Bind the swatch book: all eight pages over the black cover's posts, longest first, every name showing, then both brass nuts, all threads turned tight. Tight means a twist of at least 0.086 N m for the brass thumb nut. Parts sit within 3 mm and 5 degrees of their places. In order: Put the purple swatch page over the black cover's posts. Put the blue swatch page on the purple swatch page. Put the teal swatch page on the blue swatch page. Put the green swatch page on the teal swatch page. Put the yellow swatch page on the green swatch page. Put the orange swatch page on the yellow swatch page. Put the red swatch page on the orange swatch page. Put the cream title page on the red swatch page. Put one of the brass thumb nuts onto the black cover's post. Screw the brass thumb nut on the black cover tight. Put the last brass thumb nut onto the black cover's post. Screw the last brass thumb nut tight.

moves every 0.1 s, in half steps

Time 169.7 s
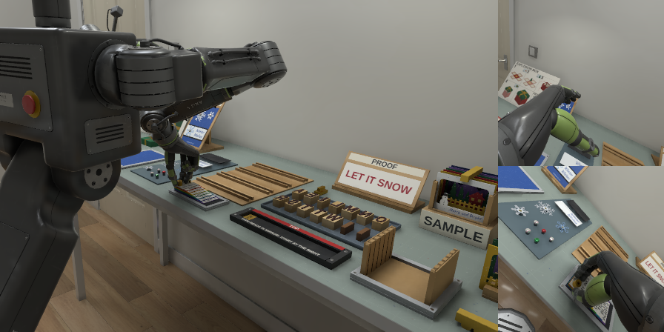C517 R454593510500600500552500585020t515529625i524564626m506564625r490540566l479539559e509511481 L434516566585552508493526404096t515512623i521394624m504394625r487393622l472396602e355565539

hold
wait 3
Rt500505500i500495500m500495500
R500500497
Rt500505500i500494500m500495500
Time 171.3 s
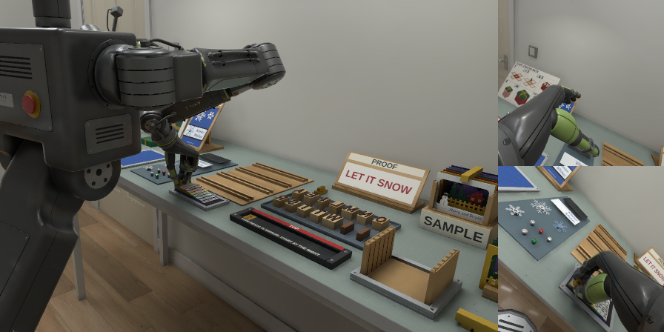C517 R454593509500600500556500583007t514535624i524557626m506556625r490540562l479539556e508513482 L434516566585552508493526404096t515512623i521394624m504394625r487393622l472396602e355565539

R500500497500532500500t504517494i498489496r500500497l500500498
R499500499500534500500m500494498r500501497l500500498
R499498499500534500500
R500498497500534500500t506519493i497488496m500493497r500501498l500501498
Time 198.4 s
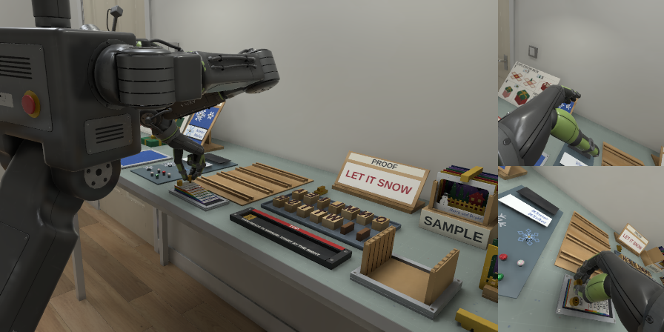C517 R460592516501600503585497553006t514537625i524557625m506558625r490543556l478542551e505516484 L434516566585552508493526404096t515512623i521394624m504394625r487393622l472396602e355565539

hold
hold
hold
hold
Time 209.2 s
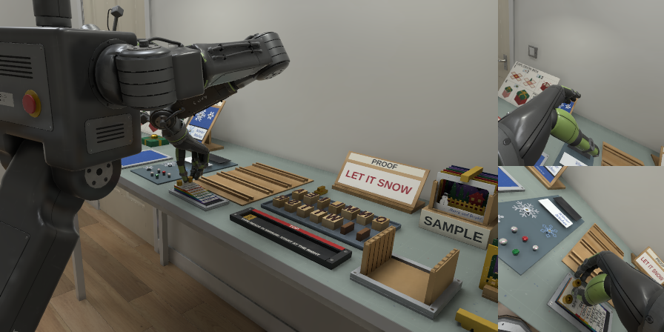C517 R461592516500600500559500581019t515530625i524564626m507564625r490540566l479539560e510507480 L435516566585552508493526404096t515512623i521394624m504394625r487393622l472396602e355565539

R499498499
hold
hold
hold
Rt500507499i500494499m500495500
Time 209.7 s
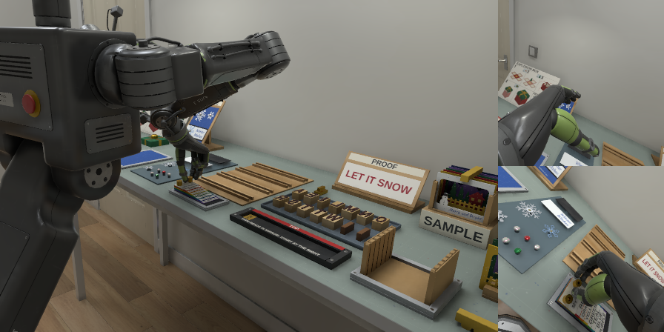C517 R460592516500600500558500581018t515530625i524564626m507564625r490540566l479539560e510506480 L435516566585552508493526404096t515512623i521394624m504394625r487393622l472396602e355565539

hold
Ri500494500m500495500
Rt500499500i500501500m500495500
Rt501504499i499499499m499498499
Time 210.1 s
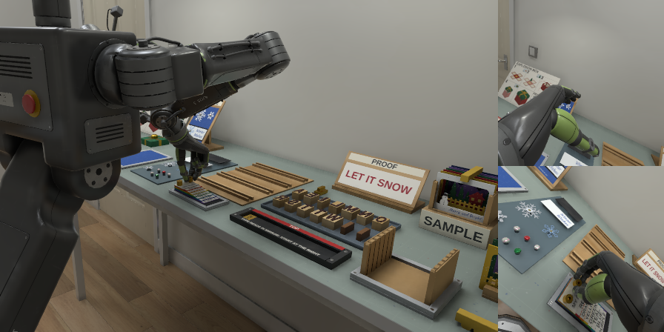C517 R460592516500600500558500581011t515533625i524559625m507559626r490540566l479539560e510506480 L434516566585552508493526404096t515512623i521394624m504394625r487393622l472396602e355565539

Rt501510497i499497498m499497498r500500498l500500498
R500498497500504500500t501512497i499496499r500500497
R499498499500530500500t501510497l501500497
R499498499500558500500i499495499m500497499r500500497
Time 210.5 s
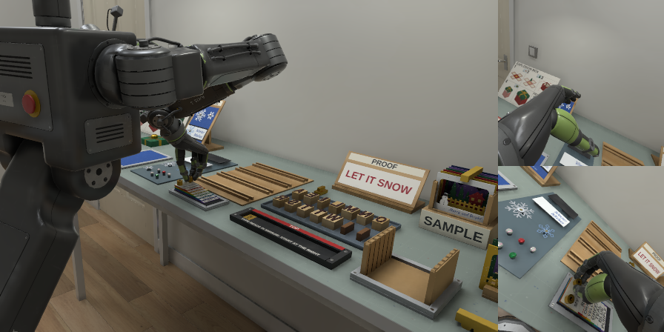C517 R460592516500600500570500572008t514536624i524559625m506558625r490540563l479539557e509507481 L435516566585552508493526404096t515512623i521394624m504394625r487393622l472396602e355565539

R499498499501584499500t501509497i499494498m500496498r500500497l501501497
R499500499501600499500
R499500499500608500500t502510497r500500497l500500498e456536533
R499498499500608500500t503511496i499494498m500495498l500500498e453504530 Le499500501
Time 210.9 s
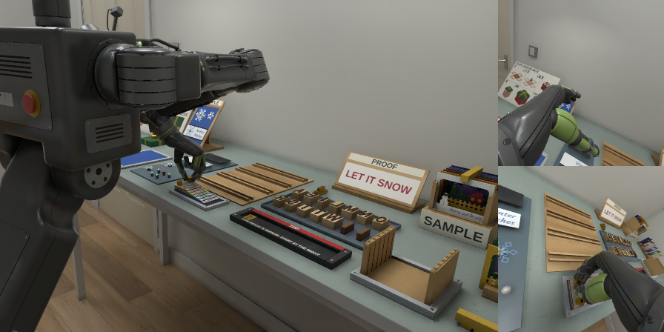C517 R460592516500600500600500505007t513537624i524558625m506558624r490540560l479540554e500516488 L434516566585552508494526404096t515512623i521394624m504394625r487393622l472396602e355565539

R499498499501608499500t503512496r500501497l500500498e462498524
R500498500501608499500i498493498m500494498l500501498e470494516 Le499498499
R501498499500608500500t503512496
R501498499501608501500r499501498l500501499e504518499
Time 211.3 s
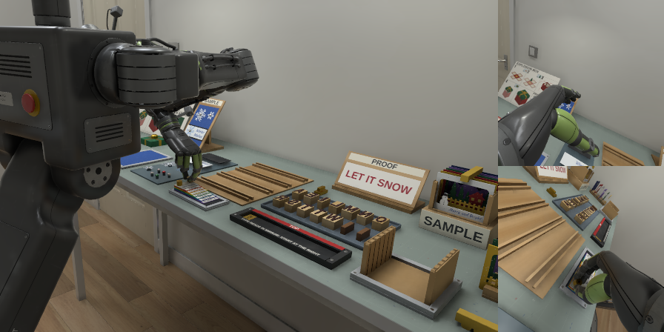C517 R460592516501600500572500431006t514537624i524559625m506558625r490541557l479540552e493516492 L434516566585552508493526404096t515512623i521394624m504394625r487393622l472396602e355565539

R501498499501608501500
R501498499500606500500
R500498500500592500500t503512496r500502499l500501499
R501498499501572501500
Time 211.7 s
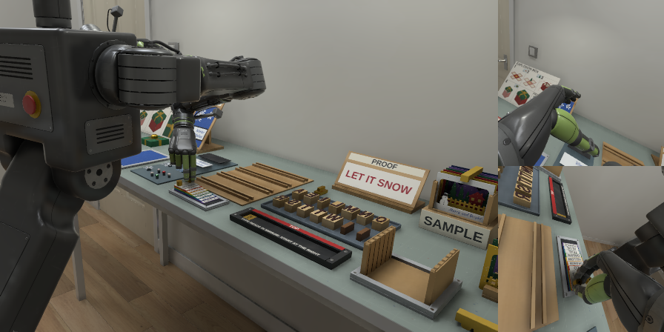C517 R460592517500600500508500400007t514537624i524559625m506558625r490543556l478542551e498520489 L435516566585552508493526404096t515512623i521394624m504394625r487393622l472396602e355565539

R500498497501542501500
hold
R499498499
hold
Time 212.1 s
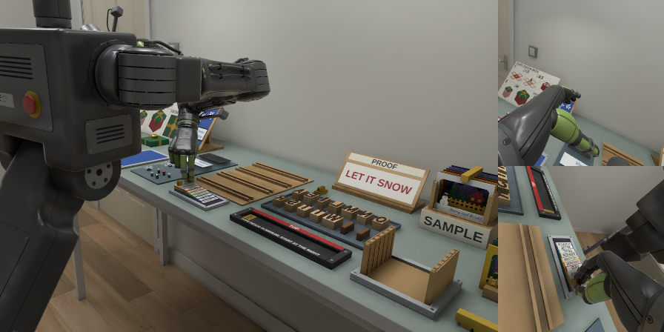C517 R460592517500600500495500400006t514537624i524559625m506558625r490543556l478542551e501521488 L435516566585552508493526404096t515512623i521394624m504394625r487393622l472396602e355565539

Rt502509497i499494498m500496498
R499498499500494500500t501503499i500498499m500499499
R499498499500484500500t500499500i500501500m500501500
R500498497501462499500t500497500i500503500m500503500
R500496494501438499500t500496500i500504500m500504500
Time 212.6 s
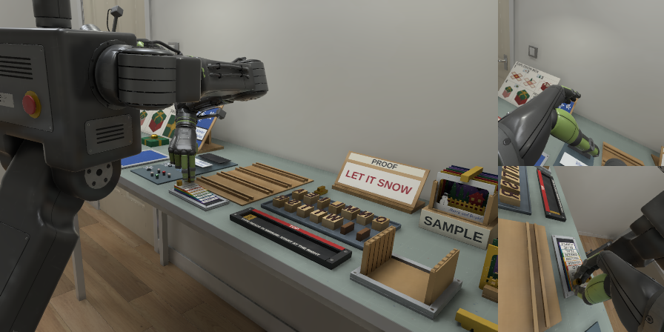C517 R460592517500600500504500400009t515535624i524560625m506559625r490543556l478542551e499521489 L435516566585552508493526404096t515512623i521394624m504394625r487393622l472396602e355565539

R500496494500416500500i499503500
R501498496500402500500t500497500r500499501l500500501
R501498496500396500500m500501500r500498504l500498504
R501498496500394500500t500498500m500501500l501497504e489466506
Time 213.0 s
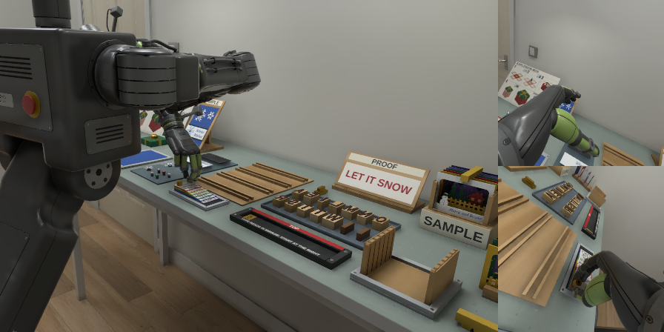C517 R460592516500600500571500429017t515531624i523564625m506563625r490542557l478541552e494517491 L434516566585552508493526404096t515512623i521394624m504394625r487393622l472396602e355565539

R503498497500394500500r500498506l500499504
R503498497500394500500r500500504l501500502
R501498496500394500500r500500504
R501498496499394499500r500500502l500500502
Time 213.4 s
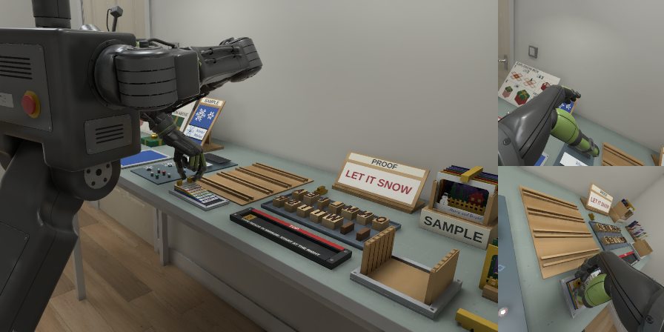C517 R460592516500600501600500502018t514530624i523564625m506563625r490541563l479540556e495509490 L434516566585552508493526404096t515512623i521394624m504394625r487393622l472396602e355565539

R501500496499396499500r500500502l500500502e544486473
R501500499499398501500r500500502e575524453
R500498497500410503500l500500502e576532446
R503498497501428501500
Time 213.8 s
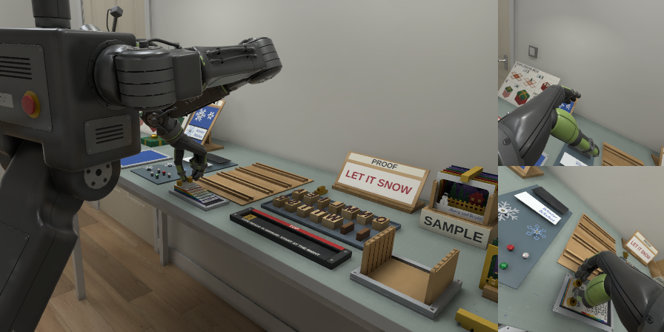C517 R460592516500600499572501569018t514530624i523564625m506563625r490541565l478540558e508510482 L435516566585552508493526404096t515512623i521394624m504394625r487393622l472396602e355565539

R501496499501460499500l501500501
R499498499501486499500
Rl501499501
hold
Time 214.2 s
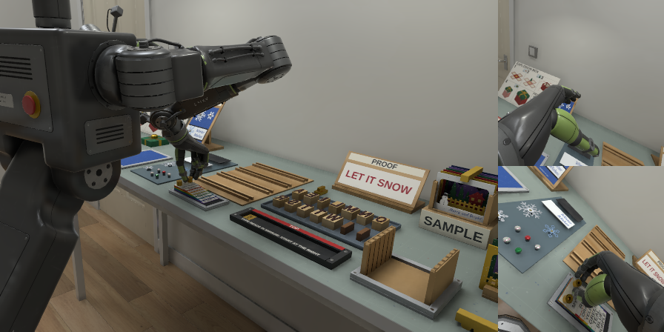C517 R460592516501600500558500582018t514530624i523564625m506563625r490541566l479539559e511509479 L434516566585552508493526404096t515512623i521394624m504394625r487393622l472396602e355565539

Rt501504501i500495500m500496501
hold
Rt500504500i500495500m500495500
Rt500506500i500494500m500494500
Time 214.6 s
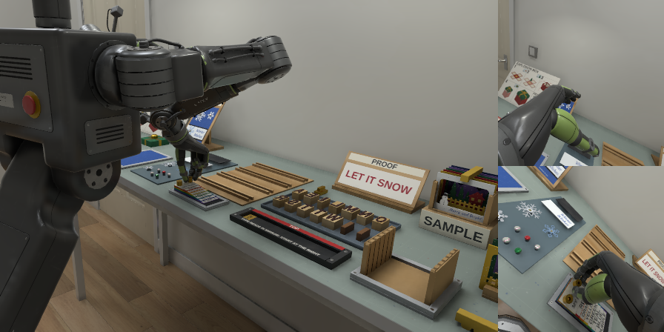C517 R460592516500600500558500581012t515533625i524559626m506559626r490541566l479539560e511509479 L435516566585552508493526404096t515512623i521394624m504394625r487393622l472396602e355565539

Rt500501500i500499500m500494500
Rt500504499i500498499m500498499
R500498497t501510496i499496498m500497497r500500498l500501498
Rt501512496i499495498m500496497r500500497l501500497
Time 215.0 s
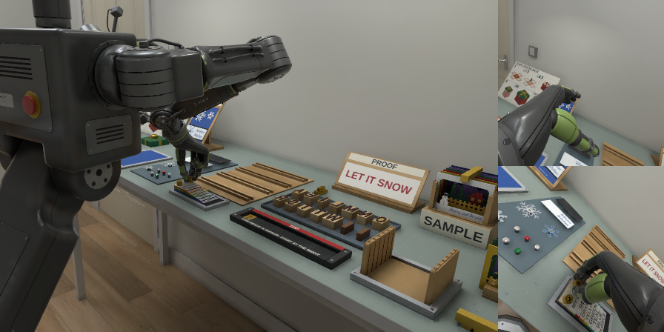C517 R460592516500600500558500581009t515534625i524558626m506558626r490541565l479539559e511509479 L435516566585552508493526404096t515512623i521394624m504394625r487393622l472396602e355565539

R500498497500506500500l501500497
R499498499500530500500t501511497i499494498m499495498r500500497l501500497
R499498499500558500500r500500497
R499498499500584500500m500494498l500500498
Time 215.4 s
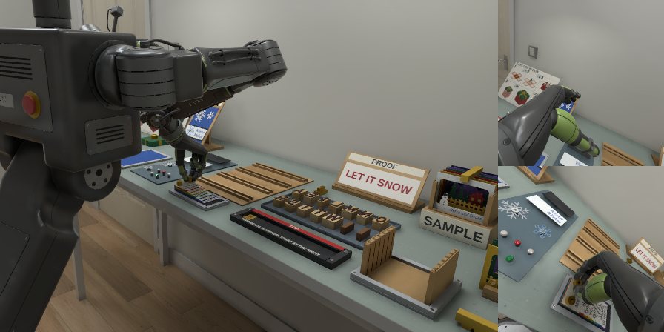C517 R460592516500600500575500567007t514536624i524558625m506557625r490541561l479539556e508512482 L435516566585552508493526404096t515512623i521394624m504394625r487393622l472396602e355565539

R499498499501600499500t502511497i499493498r500500497l500500498
R499498499501606499500t503513496m500494497l500500498e451524536
R499498499500608500500t503514495i498492497m499493496r500501497l500501498e449494534
R500498500500608500500l500501498e453478527 Le500498497
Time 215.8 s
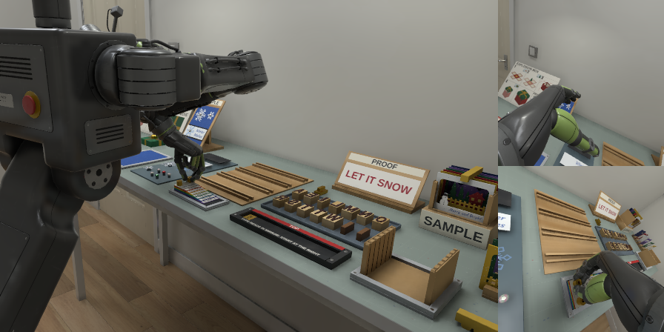C517 R460592516500600500600500495006t514536624i525557625m506557625r490541558l479540553e498516490 L434516566585552508493526404096t515512623i521394624m504394625r487393622l472396602e355565539

R500498500501608499500
R500498500501608499500r499501498l500501499e493520504
R500498500501608501500
R500498500501608501500
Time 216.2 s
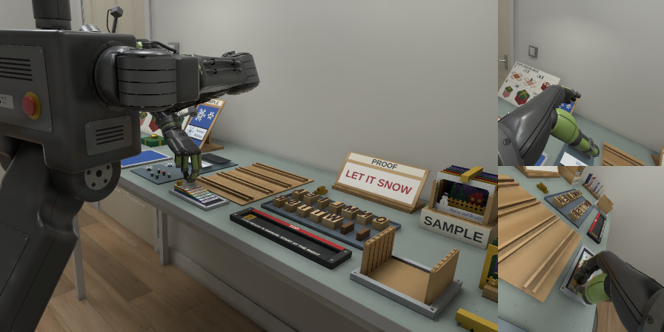C517 R460593516501600500565500424006t514537624i524558625m506557625r490542556l478541551e495519491 L434516566585552508493526404096t515512623i521394624m504394625r487393622l472396602e356565539

R500498500501606501500
R500498500500592500500
R501498499500572500500
R501498499501542501500
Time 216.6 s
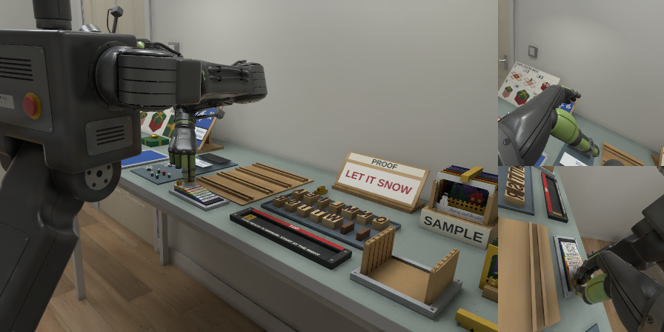C517 R460593517500600500502500400006t514537624i524558625m506557625r490542556l478541551e500523488 L435516566585552508493526404096t515512623i521394624m504394625r487393622l472396602e356565539

R500498497501514501500t504511496m500494497r500501500l500501499
hold
Rt504513496i498491497m500493497
Rt502510497i498493498m500495498
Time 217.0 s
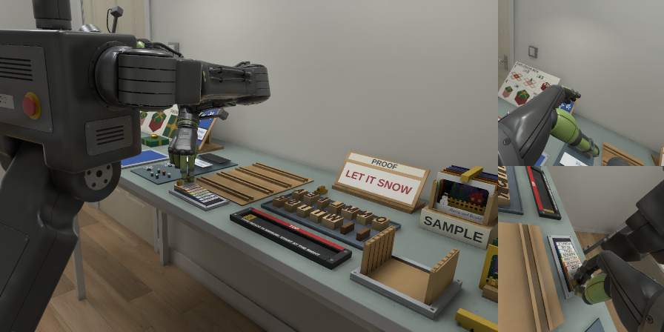C517 R460593516500600500495500400006t515536624i524558625m506557625r490543556l478542551e501524487 L434516566585552508493526404096t515512623i521394624m504394625r487393622l472396602e356565539

R499498499500494500500t501503499i499498499m500498499
R499498499500484500500t500499500i500501500m500501500
R500496497500462500500t500497500i500503500m500503500
R500496497501438499500t499495500i500504500m500505500
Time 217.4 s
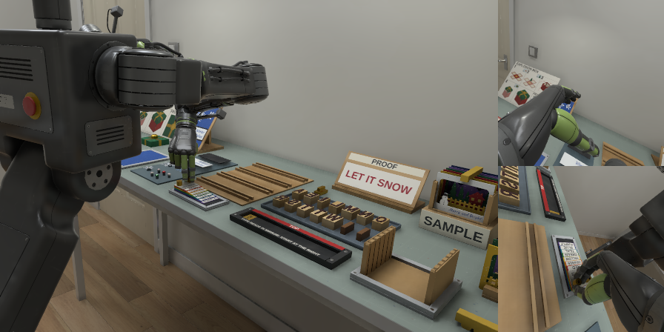C517 R460592517500600500509500400010t515535624i525561626m506559625r490543556l478542551e500523488 L435516566585552508493526404096t515512623i521394624m504394625r487393622l472396602e356565539

R500498494501416499500
R501498496500400500500t500498500
R501498496500394500500t500499500r500498502l500499501e480470511
R501498496500394500500m500501500r500497504l501497503
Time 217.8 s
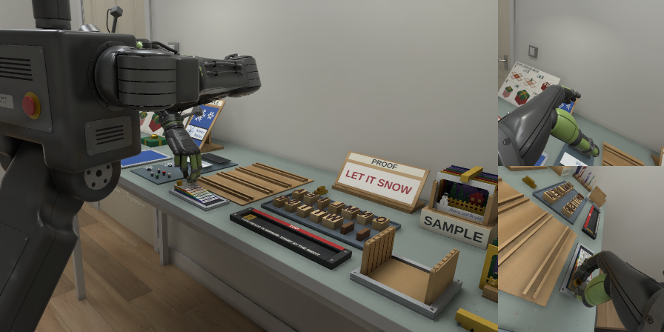C517 R460592516500600500564500423017t515531624i524563626m506563625r490543556l478542551e495518491 L434516566585552508493526404096t515512623i521394624m504394625r487393622l472396602e355565539

R501498496500394500500t500499500r500498506l500498504
R503498497500394500500l501498504
R503498497500396500500r500500503l501500505
R501498496499396499500r500500502
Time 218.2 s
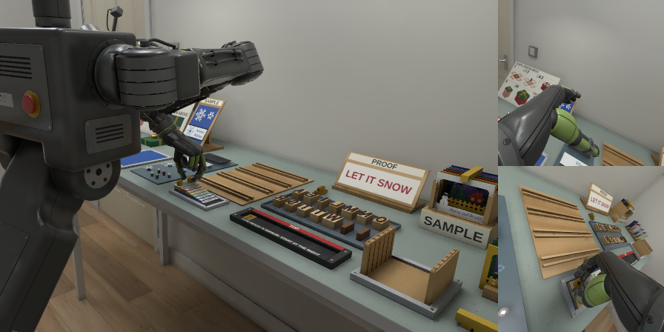C517 R460592516500600500600500502018t515530624i524563626m506563625r490540562l479539556e496511490 L434516566585552508493526404096t515512623i521394624m504394625r487393622l472396602e355565539

R501498496499394499500r500500502e537472474
R501498499499396501500r500500502l500500502e566502456
R501498499501410501500r500500502e568510452
R501498496501430501500r500500502
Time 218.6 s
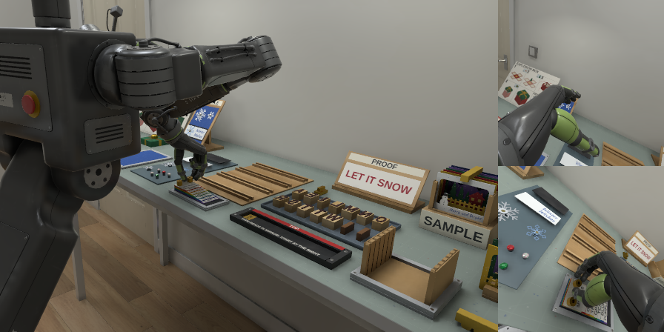C517 R460592516500600500572500569018t515530624i524564626m506563625r490540565l479539559e507509482 L435516566585552508493526404096t515512623i521394624m504394625r487393622l472396602e355565539

R500498497500460500500
R499498499500486500500
hold
R501498499
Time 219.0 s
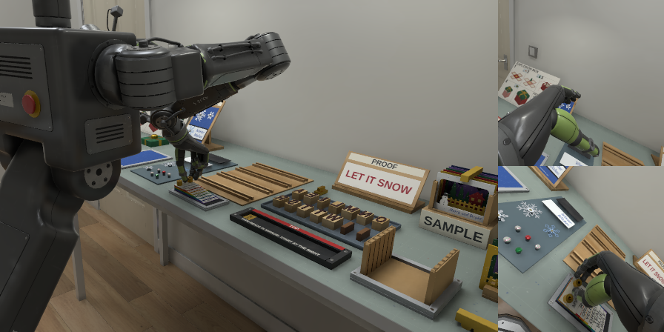C517 R460592516500600500558500582018t515530624i524564626m506563625r490540566l479539560e510507480 L434516566585552508493526404096t515512623i521394624m504394625r487393622l472396602e355565539

Rt500504500i499494499m500496500
hold
Ri500494500m500496500
Rt500504500i500501500m500495500
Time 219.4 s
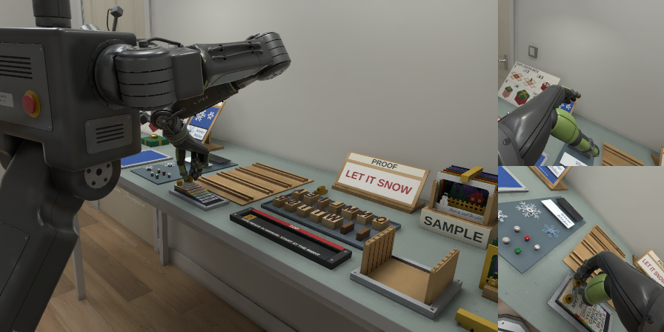C517 R460592516500600500558500581011t515533624i524559625m506560625r490540566l479539560e510507480 L435516566585552508493526404096t515512623i521394624m504394625r487393622l472396602e355565539

Rt500499500
Rt501500500i499498500m501500500
Rt501506498i499495499m500498498r500500499l500500499
Rt501511497i499493499m500497498r500500497l501500497
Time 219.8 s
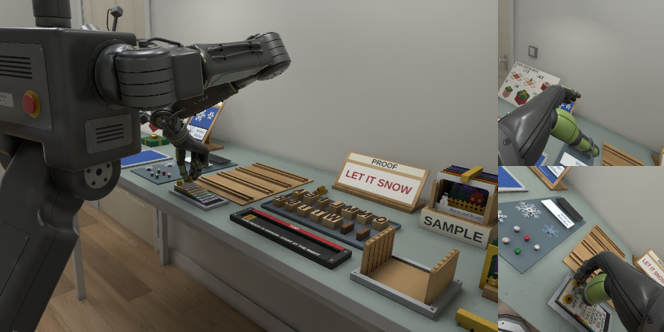C517 R460592516500600500558500581011t515533624i524559626m507558626r490540566l479539559e510507480 L435516566585552508493526404096t515512623i521394624m504394625r487393622l472396602e355565539

R500498497500504500500t500509497i499495498
R499498499501530499500t500509497i499494498r500500497
R499500499501558499500r500500497l501500498
R497500500500584500500t501509497m499496498l500500498
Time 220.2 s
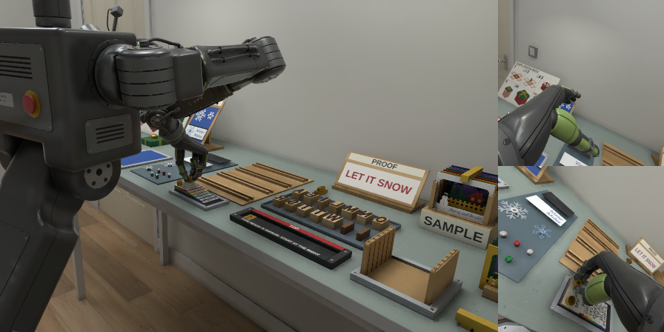C517 R460592516500600500575500567008t514535624i524557625m507558625r490540562l479539556e507510483 L435516566585552508493526404096t515512623i521394624m504394625r487393622l472396602e355565539

R497498500500600500500t503510497i499494498m499495498r500500497l500500498
R497498497500606500500t504512497i499494498r500500497l500500498e452530534
R499498499501608499500m500494498l500501498e453510530
R499498499501608499500i498493498r500501498l500501498e462498524
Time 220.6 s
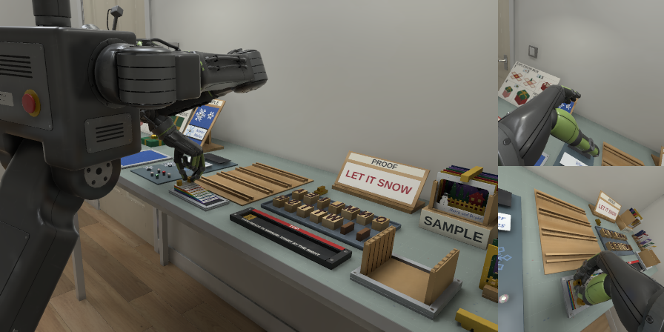C517 R460593516500600500600500495006t513536624i524557625m506557625r490540559l479540553e497516490 L434516566585552508493526404096t515512623i521394624m504394625r487393622l472396602e355565539

R500498500500608500500r500501498l500501498e470494516 Le501500501
R500498500501610501500i498492497m500495497e484500510
R500498500501608501500
R500498500501608501500r500501499l500501499
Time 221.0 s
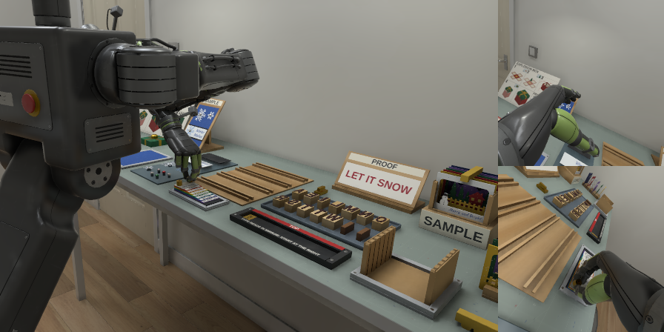C517 R460592516500600500565500424007t514536624i524558626m506558625r490540557l478541552e494517492 L434516566585552508493526404096t515512623i521394624m504394625r487393622l472396602e355565539

R501498499500606500500
R501498499500592500500
R500498500500572500500t504511496r499502499
R500498500500542500500t504508497i498492497m500496498
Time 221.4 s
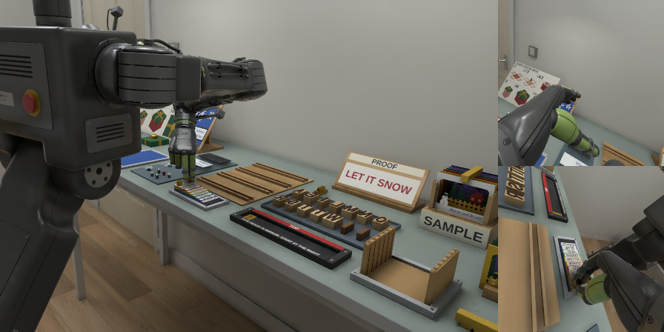C517 R460593517500600499502499400007t514536624i524558626m506557624r490542556l478542551e500522488 L435516566585552508493526404096t515512623i521394624m504394625r487393622l472396602e355565539

Rt503506498i499493498m500497499
Rt503507498
Rt503509497i498492497m500496498
R500498497503498500500t502507498i498494498m500496499
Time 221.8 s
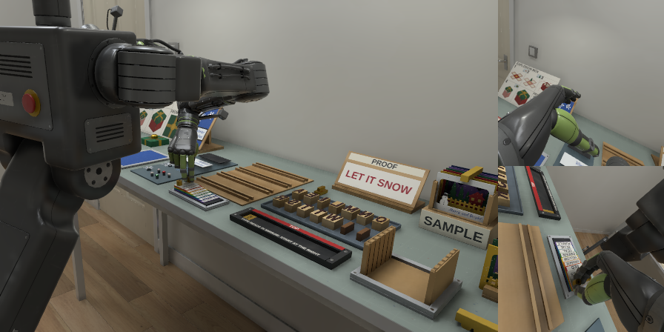C517 R460592517500600499495499400007t515536624i525558626m506557625r490543556l478542551e500522488 L434516566585552508493526404096t515512623i521394624m504394625r487393622l472396602e355565539

R500498497503494500500t500502499i499498499m500499499
R501498499501484501500t500499500i500501500m500501500
R500498497500460500500t500497500i500503500m500504500
R499498496500438500500t500496500i500503500m500504500
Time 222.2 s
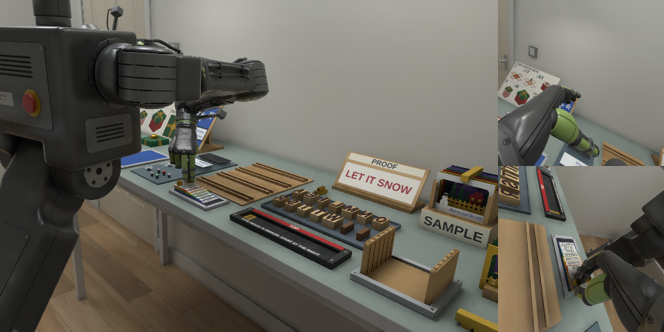C517 R460593517500600500509500400011t515534624i524561626m506559625r490543556l478542551e499521488 L435516566585552508493526404096t515512623i521394624m504394625r487393622l472396602e355565539

R499498496500416500500e469476520
R501498496500400500500t500499500i500502500
R501496496500396500500i500501500
R501496496500396500500i500502499m500501500r500499502l500499501
